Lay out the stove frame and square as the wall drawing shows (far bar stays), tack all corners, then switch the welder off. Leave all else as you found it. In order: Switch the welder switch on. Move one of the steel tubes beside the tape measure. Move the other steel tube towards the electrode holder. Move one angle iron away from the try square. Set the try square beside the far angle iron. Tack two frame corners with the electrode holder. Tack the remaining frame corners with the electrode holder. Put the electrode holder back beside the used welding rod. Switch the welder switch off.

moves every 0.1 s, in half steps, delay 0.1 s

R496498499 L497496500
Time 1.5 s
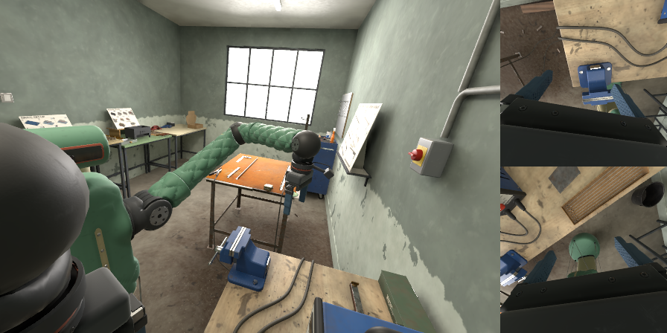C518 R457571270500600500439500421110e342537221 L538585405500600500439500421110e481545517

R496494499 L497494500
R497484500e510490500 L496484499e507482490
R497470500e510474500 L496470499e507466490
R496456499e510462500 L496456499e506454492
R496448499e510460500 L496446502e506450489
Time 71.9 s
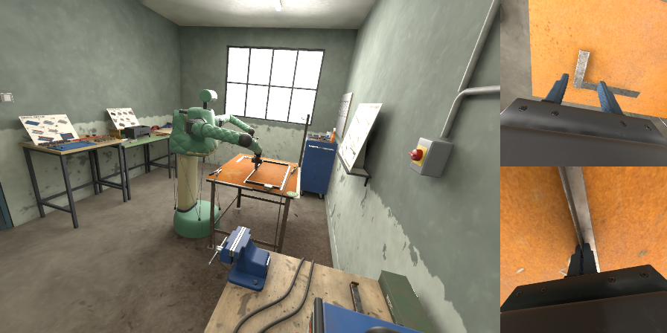C518 R530682768500600500404500529003e491582656 L509653880500600500471500404055e430572973

R505492496 L455498517e462496501
R505494496 L477498508
hold
hold
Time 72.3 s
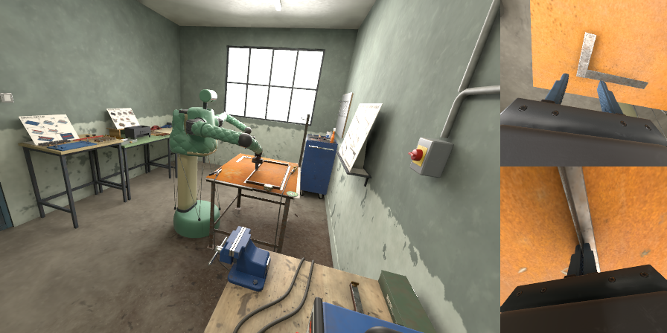C518 R531682768500600500404500529003e491582656 L501653884500600500471500404055e417570974

R498492499
hold
hold
R501492498
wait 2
R501492498
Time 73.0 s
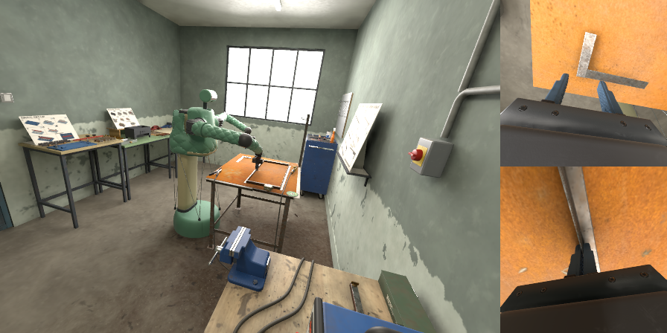C518 R531682768500600500404500529003e491582656 L501653884500600500471500404055e417570974

hold
hold
hold
R498492499
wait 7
R498492499500500500523 L497500498500500500495
R498496499 L500520497
L502544497
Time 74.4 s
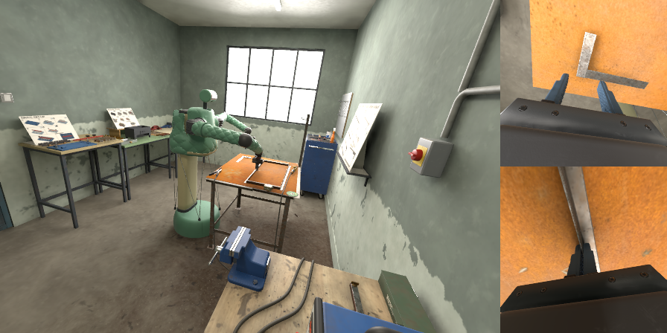C518 R532682768500600500404500529003e491582656 L501654884500600500471500404050e417570974

L505566496
R496494499 L507574498501500498500
R497474498 L507576498
R498446496500500500534 L505570496
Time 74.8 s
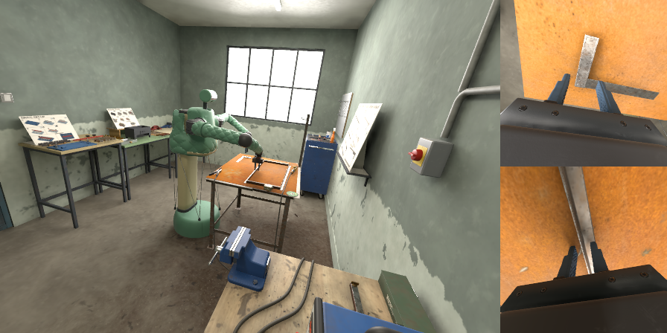C518 R532681768500600500404500529026e491582656 L503668883500600500471500404050e424570973

R499422492500498500500 L502554497e542520494
R498416483498492499500 L498540499
R496424462495482496500 L498532499
R497438440494472495500 L497528500500500500460
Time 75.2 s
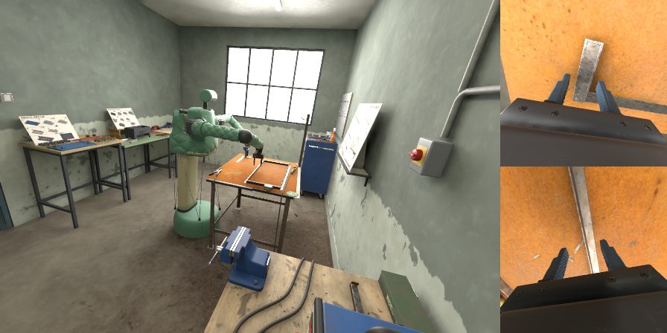C518 R532666765501600499403501525060e489574653 L504680883500600500471500404050e431572972

R496454428492468494500e473458463 L498514499500500500460
R497462423492466494500e470460460 L498502499500500500460
R498466426491466496500 L498496499501500498469
R498464426491466496500 L498492499
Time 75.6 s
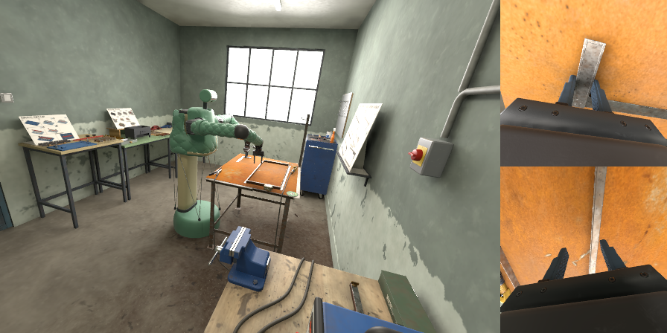C518 R531657750506600494400506502060e482564644 L504683883500600500471500404029e433573972

R496466428492464494500 L498472499
R498464426492464494500 L497448498
R495464426491466496500 L497432498500500500500
R496464425489466494500e457472458 L499426492499502502500
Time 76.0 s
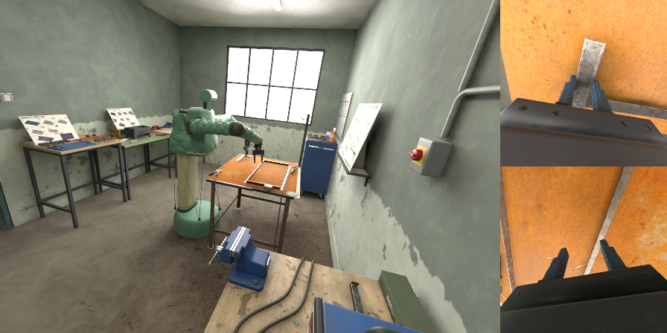C518 R531650735511599490403509476060e473557633 L504677883501600500471501404029e431572972

R496464428490466493500e454472458 L508440469500514500500
R499464427492464494500e451476459 L517462443500526500500
R500466426491464496500e448478456 L523480425502532501500
R500466426492466494500e445484457 L525488416500536500500
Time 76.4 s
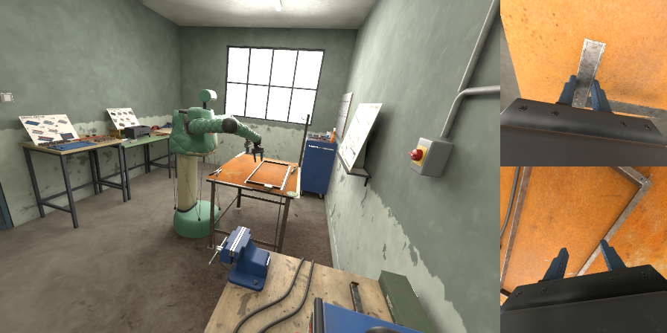C518 R530643720518598488413510451060e462551623 L506667875500600500459501409029e433572972

R496464428492466494500e442484457 L524492413500538500500
R494464428492466494500e441488459 L522492417500536500500
R496462425490464493500e438488459 L523490415499536502500
R498464426490464493500e439490462 L525492416497538500500
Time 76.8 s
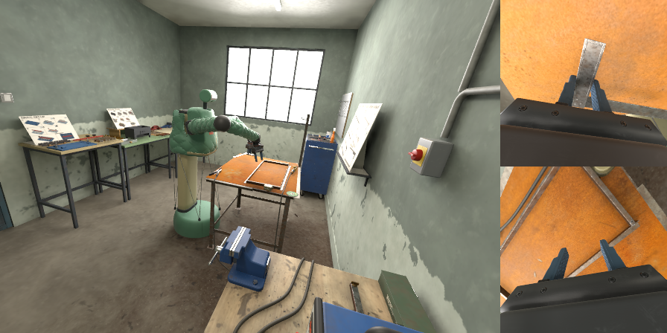C518 R530637705526596488429510430060e448547614 L511666857500600501437501423029e453578967

R497464430492466494500 L525492416498538499500
R496464428492466494500 L525494416500538500500
R496466428491466496500 L524492418500536500500
R496466428491466496500 L525492416500536500500e600518440
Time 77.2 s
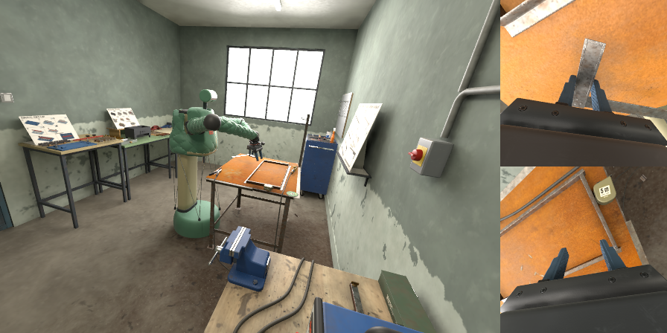C518 R530630690533594489449508414060e433546605 L517665840500600500418500443029e474583958

R498462429490466493500 L523490415500536500500e599516434
R497464430492466494500 L523490415500536500500e594512433
R496466432492468494500 L525492416500538500500
R495468439492470494500e447506481 L525492416500538500500
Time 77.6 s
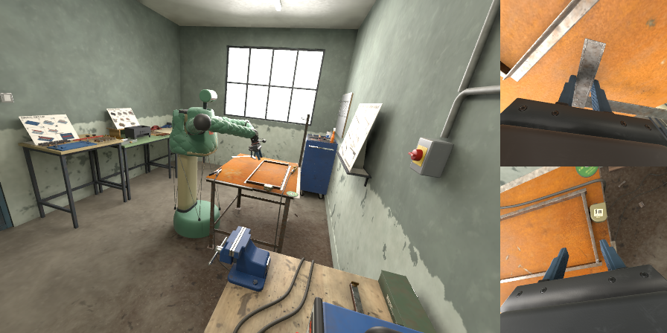C518 R530623675539592492473503404060e417546598 L522664822500600501406500467029e492586945

R497476453494478495500e462502487 L524492418500536500500
R497482468497484498500 L523492415498536499500
R496492485498492499500 L525494419498536499500
R498494496 L525492416500538500500
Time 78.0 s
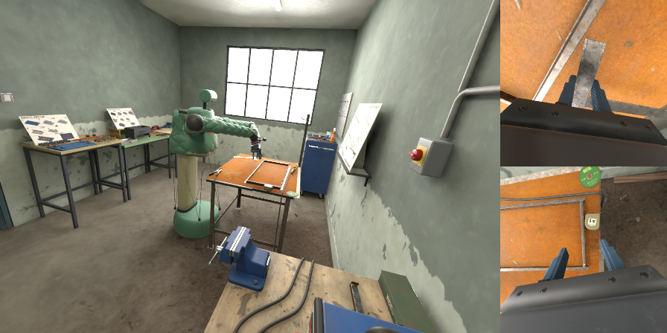C518 R529619666542591495487501401060e406547595 L527663805500600500400500493029e508589930

L525492416500538500500e567506413
L524492418499536502500e562500414
L524492418499538502500
L525494419498536499500
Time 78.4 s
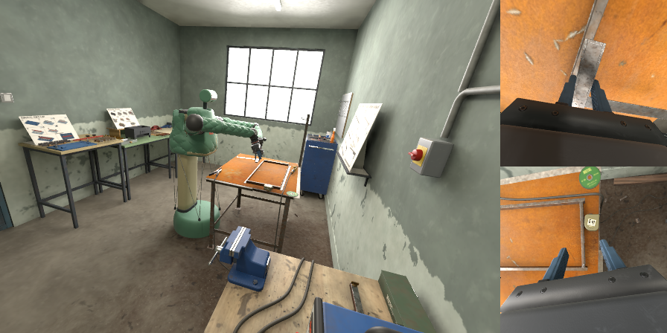C518 R529619666542591495488500401060e406547594 L532663787500600501402499520029e521589913

L525494416498536499500
L524494418500536500500
L524494421500538500500
L525496419498538499500e538500411
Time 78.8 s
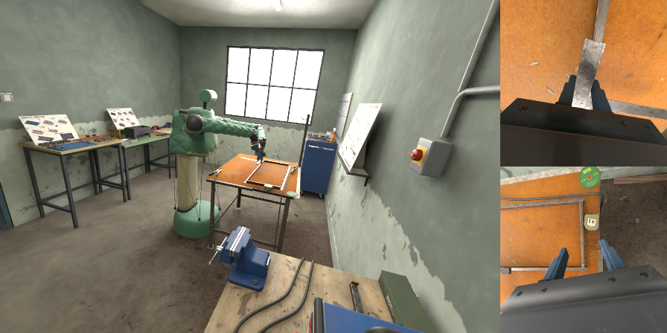C518 R529619666542591495488500401060e405547594 L537662770500600501411499546029e531590896

L525496416498538499500e536498407
L524496418500536500500
L524496421500536500500
L524496421500538500500
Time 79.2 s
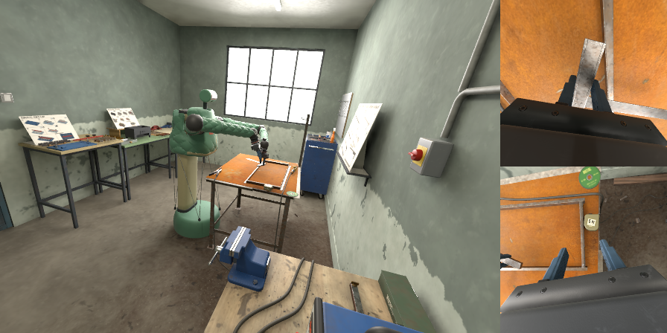C518 R529619666542591495488500401060e405547594 L543662752500600501427499568029e537589879

L524496421498536499500
L524496421498536499500e519502407
L525496419500538500500e517500403
L525494419500538500500e514502408
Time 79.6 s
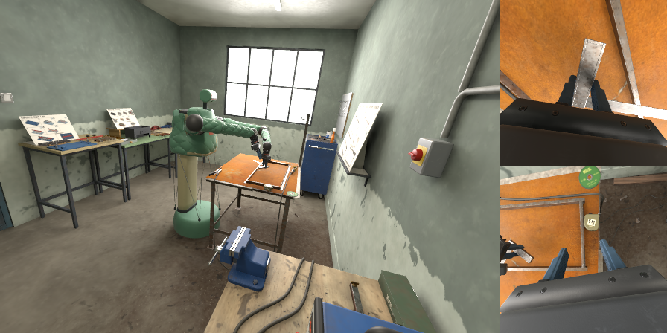C518 R529619666542591495488500401060e406547594 L548663734500600500448500585029e542590862

L525494419498536499500e510506410
L525494419498536499500e507506403
L524494421500536500500e504504408
L524496421500536500500e500506406
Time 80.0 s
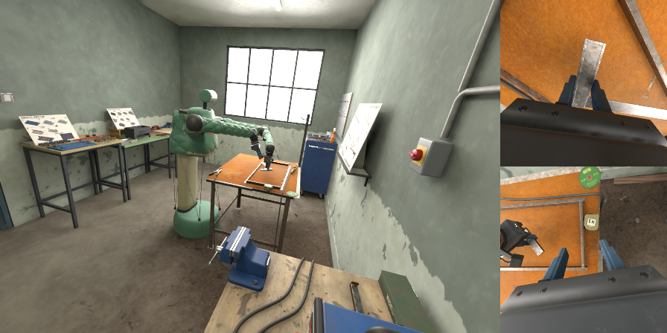C518 R529618666542591495488500401060e406547594 L553662717500600501473499596029e544589844

L525496419498536499500e497510403
L525496419498538499500e494510401
L524496421498536499500e491506401
L524494421498536499500
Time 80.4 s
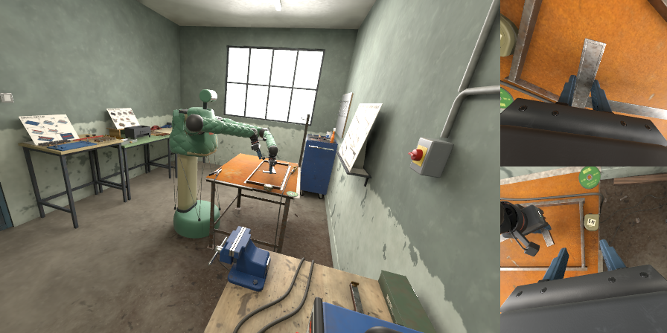C518 R529619666542591495488500401060e406547595 L558663699500600501500499600029e543589826

L523494422498536499500
L521494431498532499500
L517496448498524499500
L511494466500516500500
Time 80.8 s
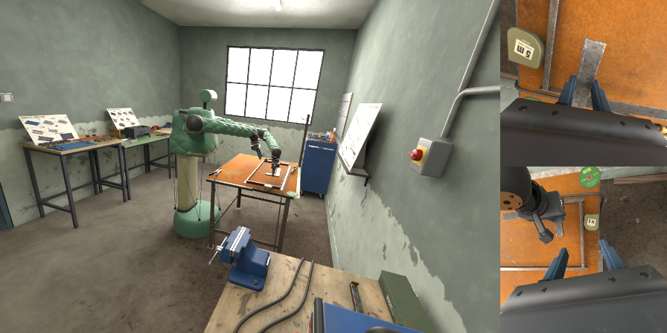C518 R529619666542591495488500401060e406547595 L563663683500600500524500597029e540590809

L506494485501508498500
hold
hold
hold
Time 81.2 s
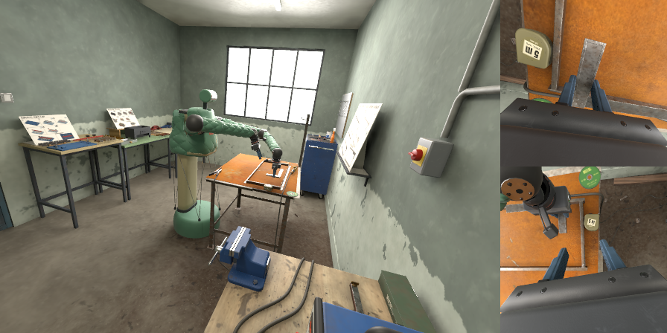C518 R529618666542591495488500401060e406547595 L564663680500600501529499596029e539590804

hold
hold
R499496504 L498496503
L498494506
R498496506
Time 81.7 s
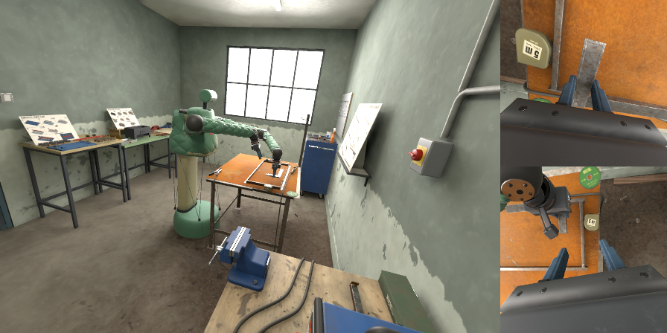C518 R529618666542591495488500401060e406547595 L564663680500600501529499596029e539590804

L499494504
hold
hold
L500514490
L503536480e483526455
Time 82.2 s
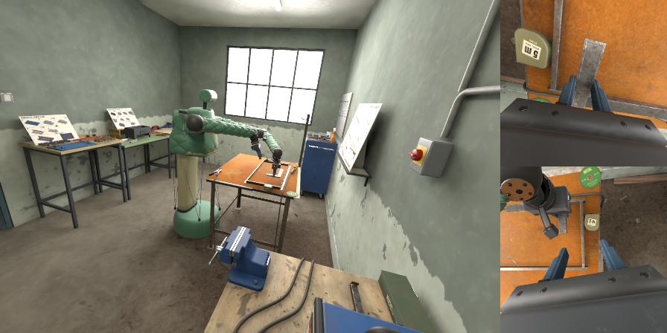C518 R529618666542591495488500401060e406547595 L564663680500600501529499596029e539590804

L503552472e479536445
L504554471498500499500e477540443
L502552477e478544446
R499496504 L504540485e480534460
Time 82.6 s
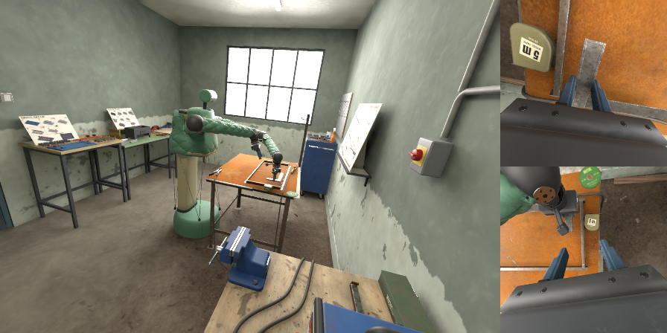C518 R529619666542591495488500401060e406547595 L565673675500600501529500596029e536595797

L502532494e483530465
L502526497500500500500e483528470
L504518498e484520471
L506510499500500500510
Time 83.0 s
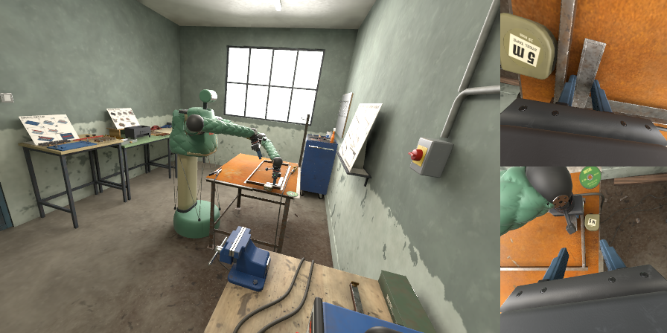C518 R529618667542591495488500401060e406547595 L566681672500600500529500596029e534600793

L504502501500500500506
hold
L498498503
hold
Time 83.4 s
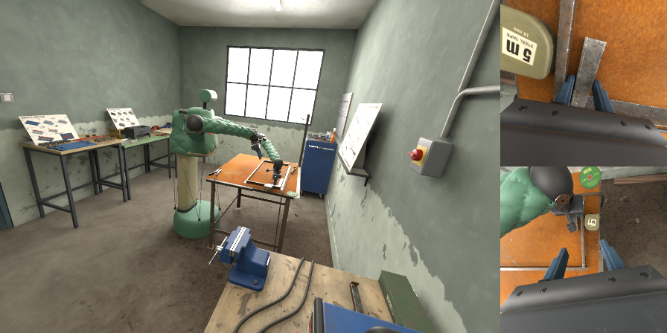C518 R529618666542591495488500401060e406547595 L567683672500600500529500596035e534601792

hold
L499494502
L498478503
L498462509
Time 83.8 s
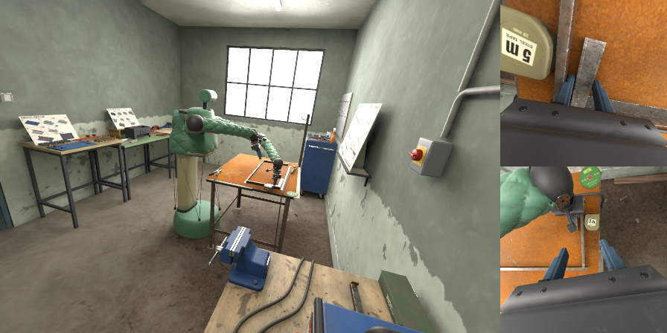C518 R529619666542591495488500401060e406547595 L567683672500600500529500596035e533601792

L507466528
L513482547
L514496555
L511506548e505510524
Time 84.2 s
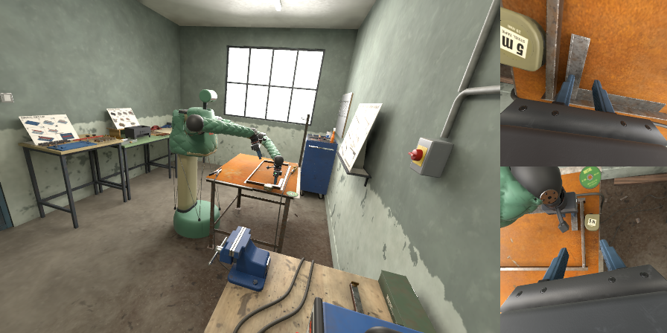C518 R529618666542591495488500401060e406547595 L569678678500600500529500596035e536598798

L506518529e498512506
L501524508
L494518491
L492506484
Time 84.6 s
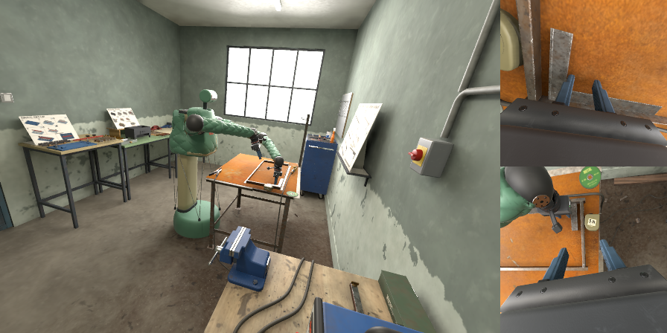C518 R529619666542591495488500401060e406547595 L570682682499600500529500596035e537599803

L493496482
L494496485
L494496488
L494496491
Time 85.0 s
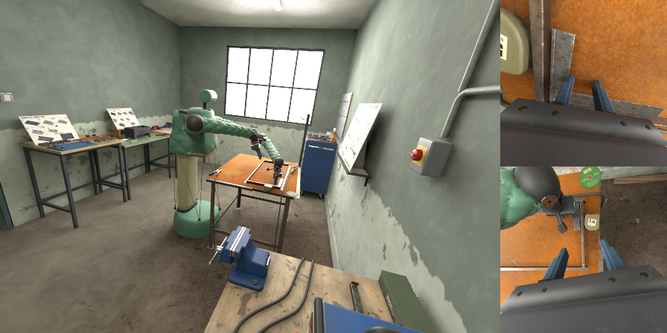C518 R529618666542591495488500401060e406547595 L569683679500600500529500596035e536600799

hold
L499492502
L501470508
L502444514498500499525
